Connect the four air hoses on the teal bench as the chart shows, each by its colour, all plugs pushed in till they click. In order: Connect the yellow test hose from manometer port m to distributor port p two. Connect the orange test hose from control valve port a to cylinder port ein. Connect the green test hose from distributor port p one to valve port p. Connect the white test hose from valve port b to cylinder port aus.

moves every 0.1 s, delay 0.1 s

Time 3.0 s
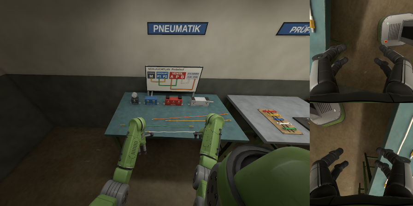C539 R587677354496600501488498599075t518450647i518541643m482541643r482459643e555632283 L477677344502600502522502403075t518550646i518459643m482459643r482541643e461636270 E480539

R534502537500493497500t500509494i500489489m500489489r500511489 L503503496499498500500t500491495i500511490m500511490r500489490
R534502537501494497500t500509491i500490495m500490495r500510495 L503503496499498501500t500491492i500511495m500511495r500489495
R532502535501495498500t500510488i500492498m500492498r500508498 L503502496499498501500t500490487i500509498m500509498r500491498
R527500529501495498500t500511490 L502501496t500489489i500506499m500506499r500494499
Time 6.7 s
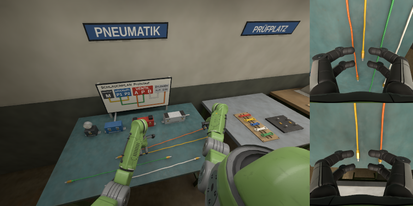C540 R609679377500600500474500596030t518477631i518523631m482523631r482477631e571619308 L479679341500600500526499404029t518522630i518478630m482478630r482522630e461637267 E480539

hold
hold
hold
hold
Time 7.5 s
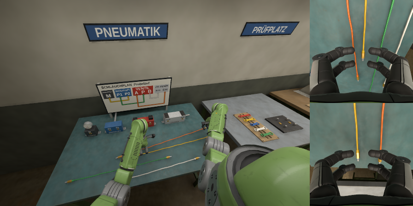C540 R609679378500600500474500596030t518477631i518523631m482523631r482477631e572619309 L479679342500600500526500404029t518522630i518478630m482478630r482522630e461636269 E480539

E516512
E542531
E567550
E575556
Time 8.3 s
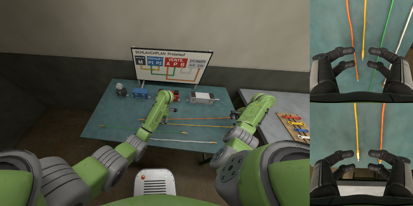C554 R652674338500600500507500600030t518477631i518523631m482523631r482477631e595614285 L518674346500600500493500400029t518522630i518478630m482478630r482522630e477632284 E500554

hold
hold
hold
R498500499 L499500499
R497505497 L498506497
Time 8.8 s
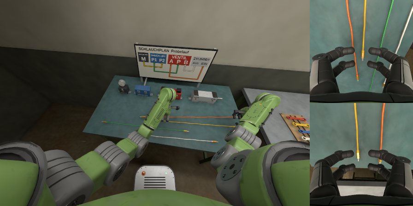C554 R653674336500600500508500600030t518477631i518523631m482523631r482477631e595614285 L519674346500600500492500400029t518522630i518478630m482478630r482522630e477632284 E500554

R496512496 L497513496
R496518494 L497519495
R495521494 L497522495
R495522495 L497523494
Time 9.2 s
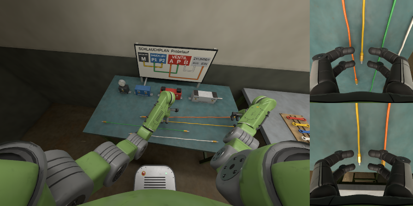C554 R652682335500600500508500600030t518477631i518523631m482523631r482477631e594617283 L518682345500600500492500400029t518522630i518478630m482478630r482522630e476634282 E500554

R496522495 L497523495
R497519496 L497520496
R498516498 L498517497
R499512499 L499513497500501500500
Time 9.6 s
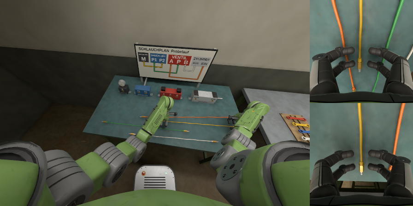C554 R651690334500600500508500600030t518477631i518523631m482523631r482477631e593620283 L518691344500600499492499400029t518522630i518478630m482478630r482522630e475635280 E500554

R498508499 L499508497
R499503498
L498503497i500499501m500499501r500501501
L499503498500500500500t500501501
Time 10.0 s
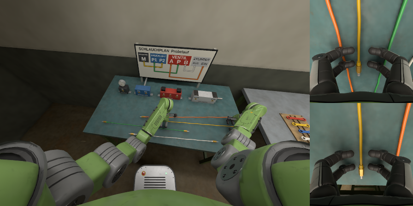C554 R651693334500600500508500600029t518477630i518523630m482523630r482477630e594620283 L518693344500600500491500400029t518522630i518478630m482477630r482522630e475635279 E500554

hold
R498501499t500503500i500498500m500498500r500502500 L499502498t500497501i500502501m500502501r500498501
R497500499t500505500i500495500m500495500r500505500 L500500498t500495501i500504501m500504501r500496501
R496498499 L501499498i500505500
Rt500503500i500496500m500496500r500504500 L500498498t500497500i500505500m500505500r500495500
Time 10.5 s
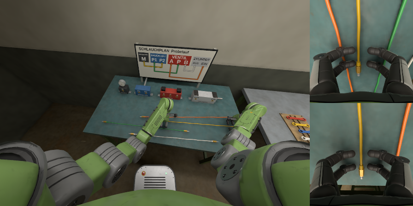C554 R651693334500600500508500600023t518481630i518520630m482520630r482480630e593620283 L518693343500600500491500400023t518519631i518480631m482480630r482520630e475635279 E500554

Rt500502500i500496500m500495500r500504500 Lt500498500i500505500m500505500r500495500
Rt500502500i500496500r500504500 Lt500498500i500505500m500505500r500495500
Rt500503500i500496500m500496500r500504500 Lt500497500i500505500m500505500r500495500
Rt500503500i500496500m500495500r500504500 Lt500497500i500505500m500505500r500495500
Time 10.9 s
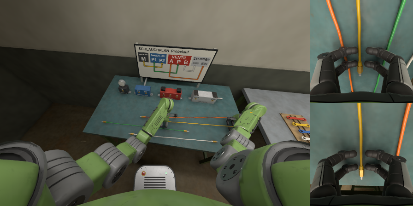C554 R650693334500600500508500600016t518484630i518516630m482515630r482485630e592621282 L518693343500600500491500400015t518516631i518486631m482484631r482514631e475636279 E500554

R499498499t500503500i500496500r500504500 Lt500496500i500505500m500505500r500495500
Rt500503500i500496500m500495500r500504500 Lt500496500i500505500m500505500r500495500
Rt500504500i500496500m500495500r500504500 Lt500496500i500505500m500501500r500500499
Rt500504500i500496500m500501500r500499500 Lt500496500i500505500r500500499
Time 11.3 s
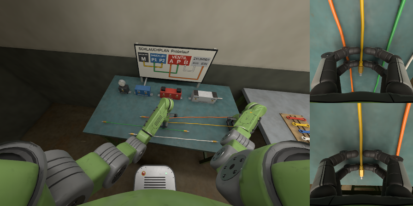C554 R650693334500600500508500600007t518488630i518511630m482511631r482488631e592621282 L518693343500600500491500400004t518511631i518491631m482488632r482511631e475636279 E500554

Rt500504500i500496500m500501500r500499500 L499500499t500495499i500506499m500500499
Rt500504500i500496500 Lt500495499i500506499
Rt500504500i500495500 Lt500499499i500502499m500501500
Rt500505500i500494500 Lt500497497i500506496m500505498r500496498
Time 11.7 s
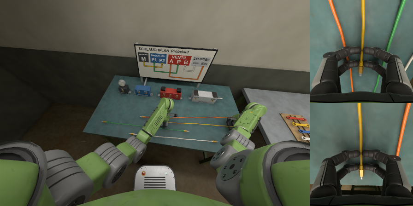C554 R650693334500600500508500600002t518491631i518509631m482512631r482487631e593621282 L518693343500600500491500400002t518510632i518492632m482488631r482512631e475636279 E500554

Rt500501499i500498499m500499500r500501500 Lt500495496i500509494m500508496r500493496
Rt500503497i500495496m500495498r500505498 Lt500493495i500511493m500510495r500491495
Rt500506495i500491494m500492496r500508496
R499498499t500508494i500488492m500489494r500511494 L499498499t500492495i500512492m500510494r500490495
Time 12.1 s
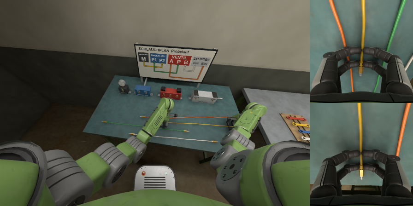C554 R650693334500600500508500600001t518491632i518508631m482511631r482489630e593621282 L518693343500600500491500400001t518510631i518493631m482490630r482510630e475635279 E500554

R498493499t500509494i500486491m500488493r500512493 L499494499t500491494i500514491m500512493r500489494
R498486498t500507496i500489494m500492496r500508496 L500488498
R497478497t500505497i500493496m500495498r500505498 L500478497r500489494
R497470494 L500470495
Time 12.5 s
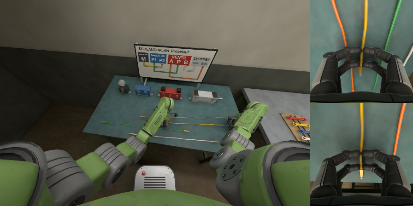C554 R650687333500600500508500600001t519491631i518508631m482509630r482489630e591621281 L518688342500600500491500400001t518510631i518493631m482490630r482510630e475635279 E500554

R497462490i500492496m500494497r500506497 L499462490
R497459487t500506496i500491495m500493496r500507496 L498460487
R497466488t500505497i500492496m500494497r500506497 L498467488
R498474491i500493496m500495497r500505497 L498475490
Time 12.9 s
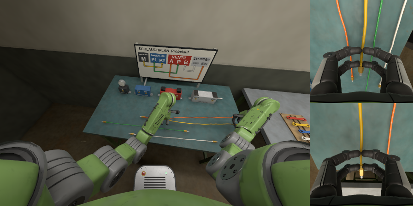C554 R649672329501600501508499600001t519491631i518508631m482509631r482489630e590619279 L518672338501600500491500400001t518510631i518493631m482490630r482510630e475635278 E500554

R499483494i500492496m500494497r500506497 L498483494
R499492497t500506496i500491495m500494496r500507496 L499492498
Rm500493496 L499498499
Rt500507495i500489494m500492495r500508495
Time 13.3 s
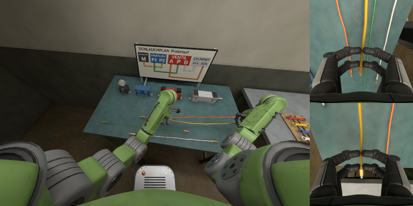C554 R649668328500600500508500600001t519491631i518508631m482509630r482489630e590618278 L518668337500600500491500400001t518510631i518493631m482490630r482510630e476633279 E500554

Ri500489493m500491495r500509495
Rt500508495i500488493r500510495
Ri500487492m500490494r500511494
Rt500509494m500489493
Ri500486491m500488493r500512493 B502500500
B503501500
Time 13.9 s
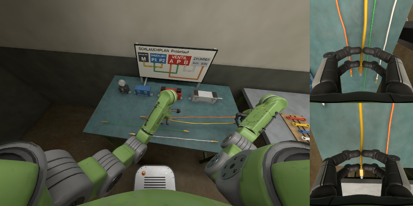C554 R649668328500600500508500600000t519492631i518508631m482509630r482489630e590618279 L518668337500600500491500400001t518510631i518493631m482490630r482510630e476633278 E500554

B505501500
B506501500
B507501500
B508502500
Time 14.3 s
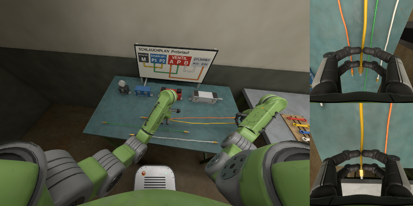C554 R649668328500600500508500600000t519492631i518508631m482509630r482489630e590618279 L518668337500600500491500400001t518510631i518493631m482490630r482510630e476633279 E500554

B509502500
B510502500
B510502500
B510502500
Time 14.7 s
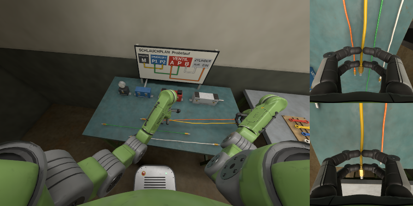C554 R649668328500600500508500600000t519492631i518508631m482509630r482489630e590618279 L518668337500600500491500400001t518510631i518493631m482490630r482510630e476633279 E500554

B510502500
B509502500
B509501500
B508501500
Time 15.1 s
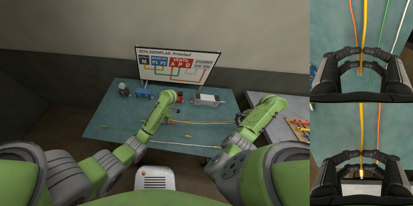C554 R649668328500600500508500600000t519492631i518508631m482509630r482489630e590618278 L518668337500600500491500400001t518510631i518493631m482490630r482510630e476633278 E500554

B507501500
B506502500
B505501500
B504501500
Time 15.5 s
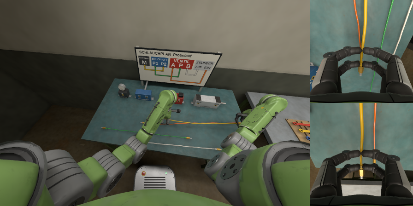C554 R649668328500600500508500600000t519492631i518508631m482509630r482489630e590618278 L518668337500600500491500400001t518510631i518493631m482490630r482510630e475633278 E500554

hold
hold
B501500499
B503500499
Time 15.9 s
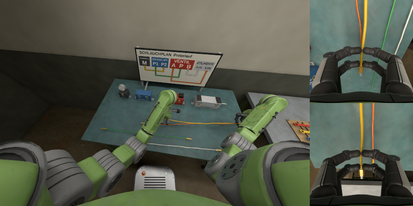C554 R649668328500600500508500600000t519492631i518508631m482509630r482489630e590618278 L518668337500600500491500400001t518510631i518493631m482490630r482510630e476633278 E500554

B504501500
B505501501
B507501500
B509501500
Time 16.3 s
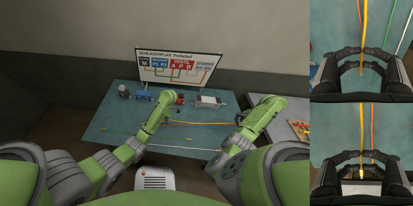C554 R649668328500600500508500600000t519492631i518508631m482509630r482489630e590618279 L518668337500600500491500400001t518510631i518493631m482490630r482510630e475633279 E500554

B509502500
B509502500
B510502500
B510502500
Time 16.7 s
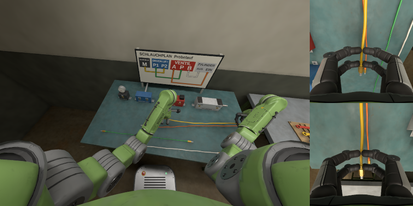C554 R649668328500600500508500600000t519492631i518508631m482509630r482489630e590618278 L518668337500600500491500400001t518510631i518493631m482490630r482510630e476633278 E500554

B510502500
B509502500
B509502500
B508501500
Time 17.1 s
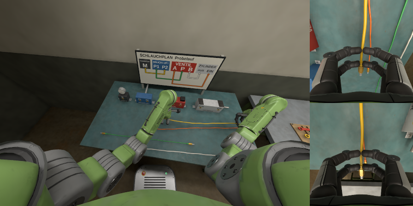C554 R649668328500600500508500600000t519492631i518508631m482509630r482489630e590618279 L518668337500600500491500400001t518510631i518493631m482490630r482510630e476633279 E500554

B507501500
B505501500
B503501499
B502500500
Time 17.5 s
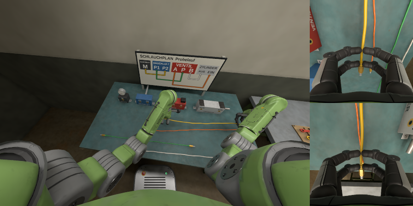C554 R649668328500600500508500600000t519492631i518508631m482509630r482489630e590618278 L518668337500600500491500400001t518510631i518493631m482490630r482510630e476633278 E500554

hold
B502501500
B504501499
B507501500
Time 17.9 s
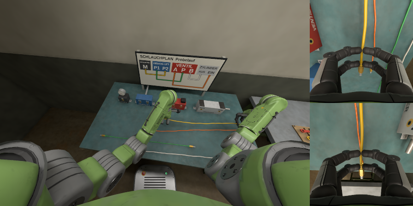C554 R649668328500600500508500600000t519492631i518508631m482509630r482489630e590618279 L518668337500600500491500400001t518510631i518493631m482490630r482510630e476633279 E500554

R498499500 B508501500
B509502500
B508502500
B507502500
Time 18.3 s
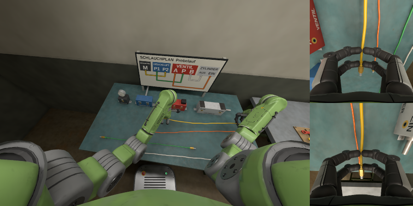C554 R649668328500600500508500600000t519492631i518508631m482509630r482489630e590618278 L518668337500600500491500400001t518510631i518493631m482490630r482510630e476633278 E500554

B505501500
hold
hold
R494495499501499499500 L496494499504502498500
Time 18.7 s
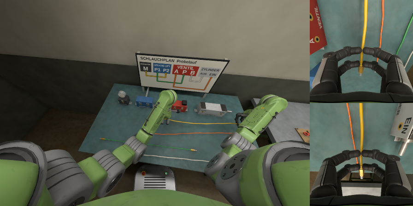C554 R649668327500600500508500600000t519492631i518508631m482509630r482489630e590618278 L518668337500600500491500400001t518510631i518493631m482490630r482510630e476633278 E500554

R487490500501497499500 L492490501509503495500
R479486501501495499500 L487487503512504493500
R475483502501494498500 L485485503514506492500
R472483503501493498500 L483483503516507493500
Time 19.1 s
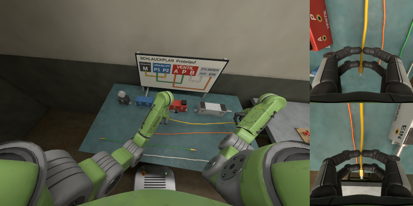C554 R644664328501600501504499600000t519492631i518508631m482509630r482489630e586619277 L515664338507599511488512401001t518510631i518493631m482490630r482510630e471637274 E500554

R470483503502493498500 L482483504516507494500
R466483503502492499500 L481484504516508496500
R464484504501491499500 L480485504517509498500
R460486504501490499500 L478487504517509500500
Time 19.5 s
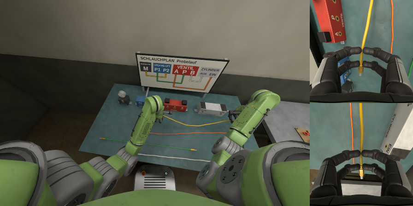C554 R631657330505600504492496600000t519492631i518508631m482509630r482489630e578620274 L509657341518593533479536409001t518510631i518493631m482490630r482510630e464642265 E500554

R456488505501489499500e477496491 L475488505516509501500
R453489505501488500500e477493489 L473490505515510504500e491500487
R450491506501487500500e477493488 L472493505515510506500
R448495506501487500500e478496489 L471496505514510508500
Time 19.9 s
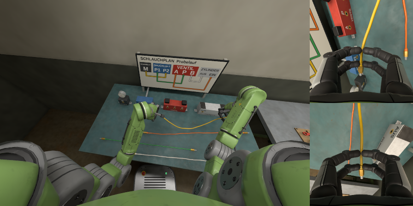C554 R613652332506600507476494597000t519492631i518508631m482509630r482489630e568619270 L499652344522583551465555424001t518510631i518493631m482490630r482510630e457645256 E500554

R447496506500486500500e480498490 L471496505512510510500
R446498506500486500500e482500491 L471498505509509512500
R446500506500486501500e484500492 L471500505506509513500e497500494
R446500507500486501500e487501495 L471500505504509514500
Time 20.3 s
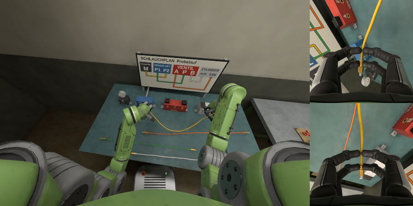C554 R590650336506599509456494590000t519492631i518508631m482509630r482489630e559618265 L486650347520576562446561442001t518510631i518493631m482490630r482510630e453646248 E500554

R446500507500486501500e488500497 L471500505502509515500e500500500
R447500506500486501500e489496498 L471500506500510515500e501500508
R447501506499487501500e490495499 L470501506498510515500e501502508
R447502507499487501500e490497504 L471502505496510514500e500501507
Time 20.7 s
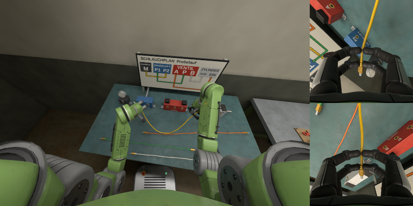C554 R566651339503599509438495578000t519492631i518508631m482509630r482489630e553618262 L473651350512578562426549454001t518510631i518493631m482490630r482510630e453646249 E500554

R447503506499486501500 L472502505494510514500e500498519
R448504506499486501500 L472503505492510513500e500498524
R449505506499487500500 L472504505491511512500e498496524
R450505506500487500500 L472504505491512511500
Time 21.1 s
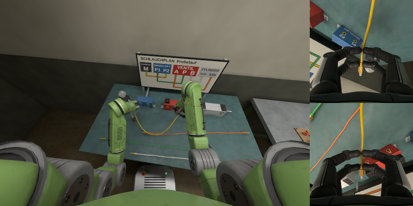C554 R540653342501600508422496562000t519492631i518508631m482509630r482489630e547617266 L459653352505585552410526465001t518510631i518493631m482490630r482510630e452645259 E500554

R452505506500487501500 L472505505490512510500
R453505506499488501500 L474505504489511509500
R453505506499488500500 L476505504489511507500
R454505505499488500500 L476504504489512506500
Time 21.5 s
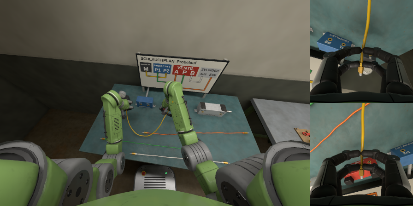C554 R521655344501600507412497548000t519492631i518508631m482509630r482489630e543618271 L448656354501592540403511477001t518510631i518493631m482490630r482510630e451643266 E500554

R455505505500488500500 L474504504488513505500
R456504505500488500500 L475505504488512504500
R456504506500488500500 L476504505489512503500
R456507506500489500500 L477506504489512502500
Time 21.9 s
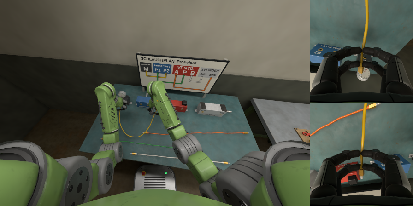C554 R501658347501600505405500531000t519492631i518508631m482509630r482489630e534617277 L437658355500597523400501494001t518510631i518493631m482490630r482510630e447638276 E500554

R458513506499489500500 L478512504489511501500
R468527507500491501500 L483526505491509501500
R481540508500495501500 L489539506494507501500
R493543507500498501500 L496543507
